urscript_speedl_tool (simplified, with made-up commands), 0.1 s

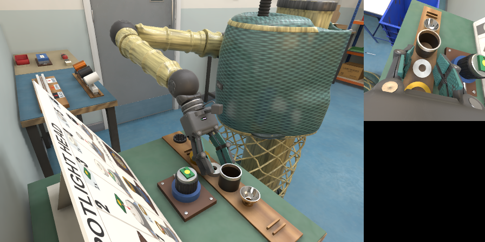R 101 382 438, 39 69 -61, -84 0 -54, 55. Camera 420, 2 51 86, 100 -3 0

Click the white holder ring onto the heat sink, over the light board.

speedl(in_tool([0.000, 0.000, 0.000, 0.00, 0.00, 0.00]), a=5)
rq_move(175)
